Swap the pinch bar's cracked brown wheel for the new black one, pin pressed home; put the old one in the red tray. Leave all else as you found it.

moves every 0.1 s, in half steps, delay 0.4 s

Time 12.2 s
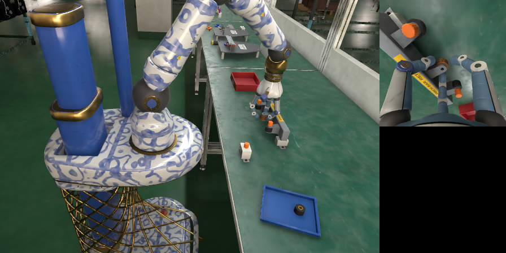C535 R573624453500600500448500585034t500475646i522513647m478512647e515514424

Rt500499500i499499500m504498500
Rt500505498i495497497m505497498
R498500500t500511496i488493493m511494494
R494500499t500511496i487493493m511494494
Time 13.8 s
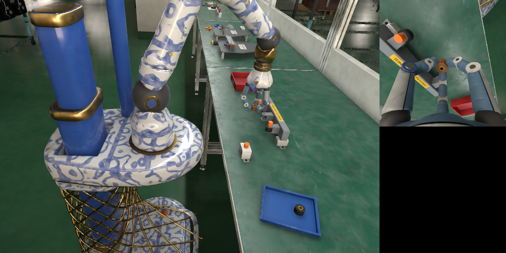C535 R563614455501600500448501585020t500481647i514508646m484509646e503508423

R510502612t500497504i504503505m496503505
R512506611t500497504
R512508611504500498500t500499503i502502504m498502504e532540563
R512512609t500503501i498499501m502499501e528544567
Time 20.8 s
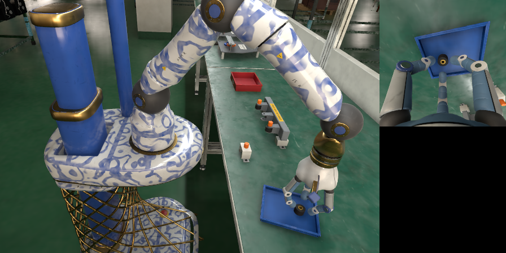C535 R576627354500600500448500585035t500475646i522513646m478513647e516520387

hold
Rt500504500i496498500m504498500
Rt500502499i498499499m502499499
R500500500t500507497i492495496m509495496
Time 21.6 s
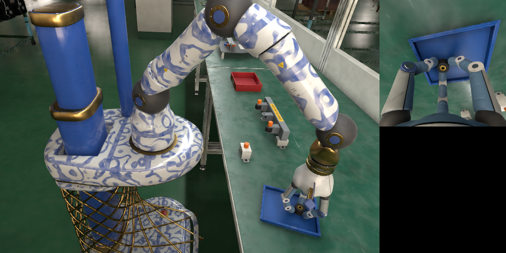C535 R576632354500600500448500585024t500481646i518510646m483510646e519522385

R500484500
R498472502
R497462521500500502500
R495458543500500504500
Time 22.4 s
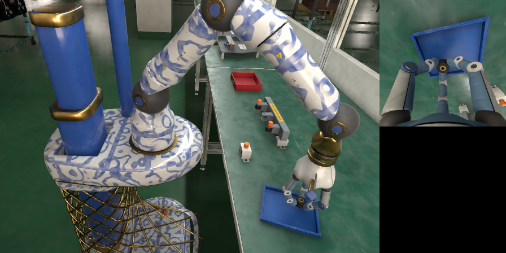C535 R576626357500600500448500585019t500483645i516509645m485509646e516520388

R487472604501500508500
R489474604501500510500
R487478604501500510500
R487482604501500510500
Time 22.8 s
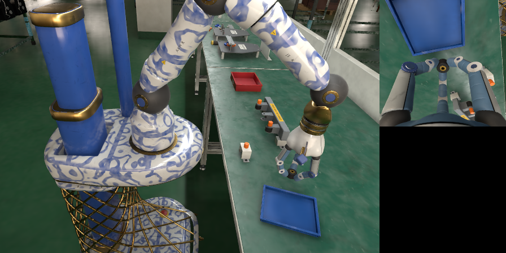C535 R573619377495600499448498585019t500483645i516509645m485509646e512514397

R487486606501500508500
R487490606501500508500
R487492606501500508500
R487494606501500508500
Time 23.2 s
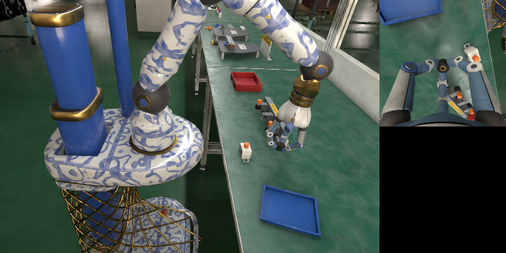C535 R570614399489599499448495585019t500483645i516509645m485509646e508510406

R487496606501500508500
R487496606503500508500
R486500600503500508500
R487508592501500508500
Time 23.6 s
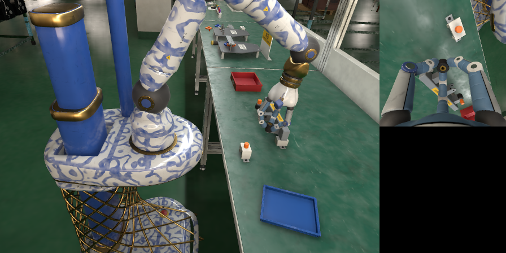C535 R568612422483599499449492585019t500483645i516509645m485509646e508510412

R493526571e526516531
R500542546
R503548522
R505546505
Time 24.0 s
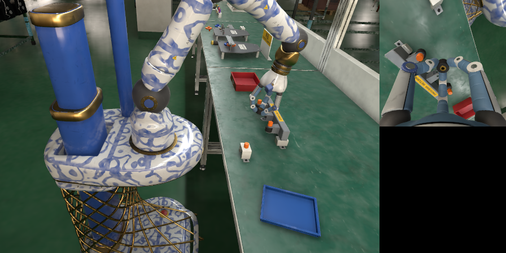C535 R565611444478598499449489585019t500483645i516509645m485509646e512511419

R506534499
R506520499
R504508500
R502502500
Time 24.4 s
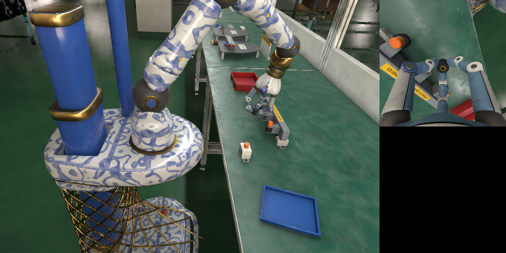C535 R565620453476597499449488585019t500483645i516509645m485509646e518515424

hold
R500500500
hold
hold
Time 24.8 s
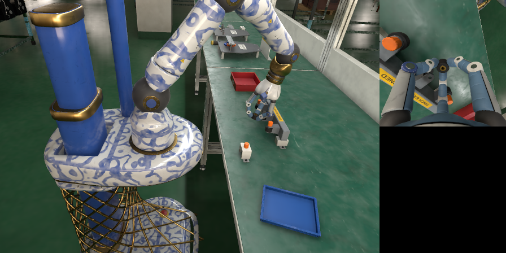C535 R566624453477597499449488585019t500483645i516509645m485509646e521517424

R506500499502500502500
R512500499
R514500498502502500500
R512498499
R508496499
R504496500
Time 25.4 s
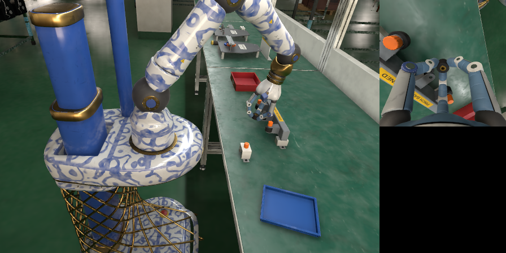C535 R567624453476597500449487585019t500483645i516509645m485509646e521518424

R500494500
R500494500500500496500
R502498500501500490500
R506500501500500482500
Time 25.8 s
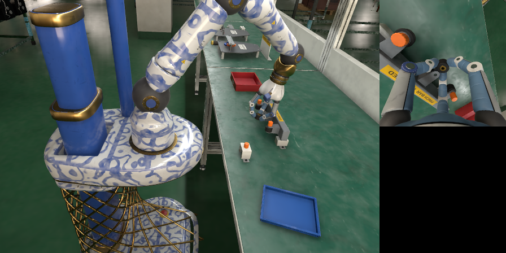C535 R569624453476597501450487586019t500483645i516509645m485509646e523519424

R508502501501500474500
R510502501503500471500
R506500499502500482500
hold
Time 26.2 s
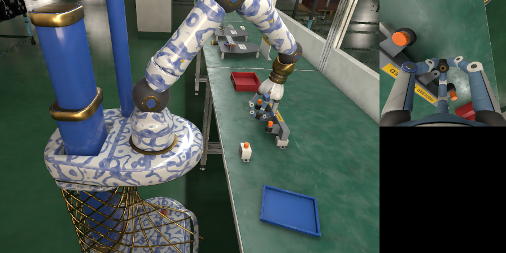C535 R569623453481598501449489586019t500483646i516509645m485509646e521517423

hold
hold
R502500500500500496500t500510495i486493493m513491493
R506500501499500492500t500504499i495498498m505497498
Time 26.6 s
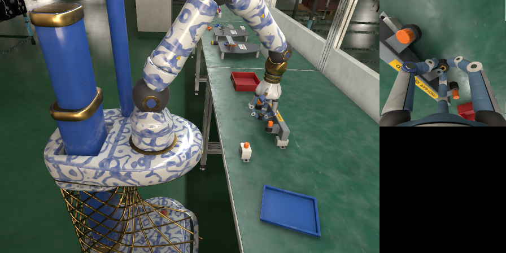C535 R571624453497600502448497586019t500483646i516509645m485509646e515514423

R506500501t500499500i501500500m500501500
R506500501t500499500i501500500m499501500
R510500501t500498500i501501500m499501500
R510500501
R510500501m499500499
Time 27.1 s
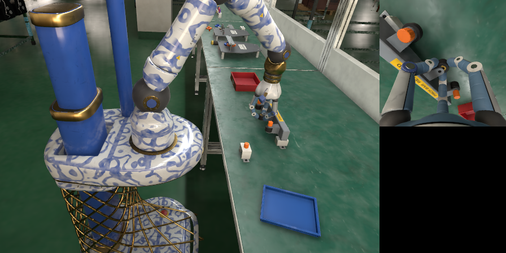C535 R572624453500600501448499586020t500482646i516509646m484509646e514513424

Rt500500499
R504500500i500500499
hold
Ri499499499
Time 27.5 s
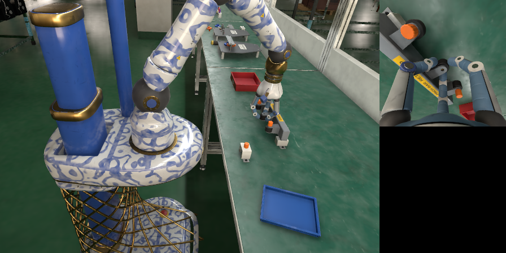C535 R574624453500600501448499586024t500480646i518510646m483511646e515514424

hold
Rt500497500i501500500m497501501
R496498500t500495500i503501500m496502501
R492492499t500495501i504502500m496502501
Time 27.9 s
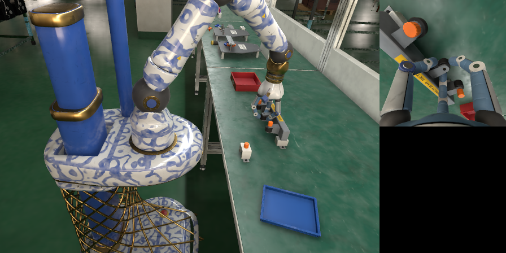C535 R575624453500600501448499586027t500479645i519511646m482511645e516514424

R490478499i502502501
R492466499
R494456501
R494452499m499500500
R495462495
R493476489t500502500i498498500m502499500
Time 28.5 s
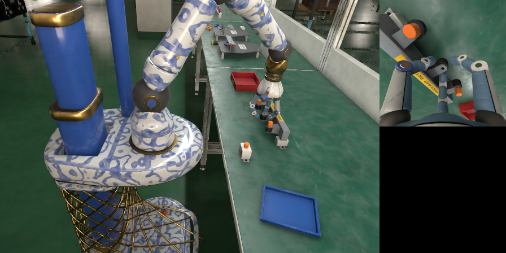C535 R573622453500600501448499586035t500474646i523513646m479513646e514513424

R487488473t500503499i496497498m503498499
R476496453t500512496i485491493m515491494
R465500432t500503500i498499500m502499500
R457502415t500508497i490494496m510494495
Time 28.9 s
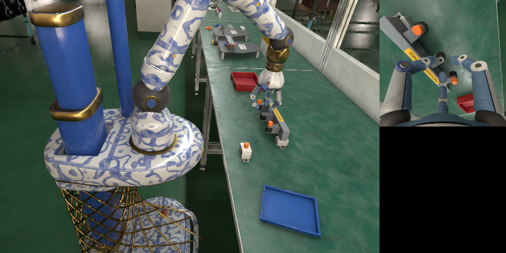C535 R572613453501600501448499586036t500474646i523513647m478513646e508510422

R452504407498500500500t500496502i505503503m495503503
R450506405t500497502
R452508407i506504503
R455512411496498502500
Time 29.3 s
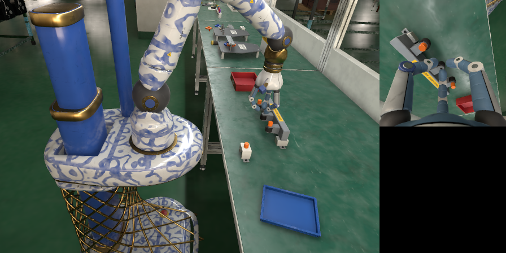C535 R567612443501600502448499586017t500482644i514508643m486508644e502507419

R460518424
R469528441
R482536466
R494540485
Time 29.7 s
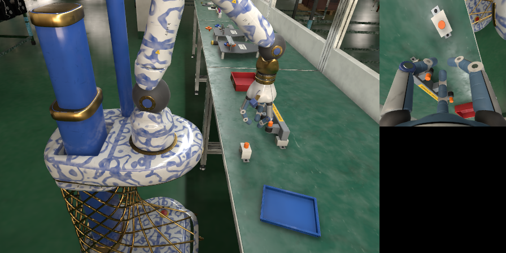C535 R556613423501600501448499586025t500479646i517510646m483510646e490504416

R500532496
R500518500t500503500i498499500m502499500
R500508500t500505500i497498500m504498500
R500504500t500505500i497498500
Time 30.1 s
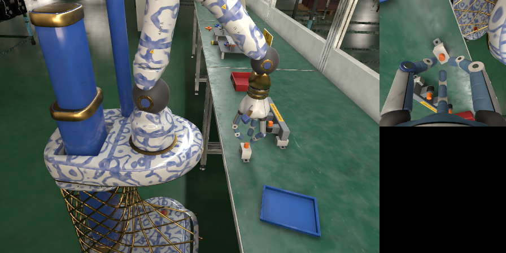C535 R549619411500600500448500585026t500478647i518511646m482510646e488503414

R500502500t500505500i496498500m504498500
Rt500501500i499499500m501499500
Rt500507497i491495496m509495496
Rt500501500i499499500m502499500
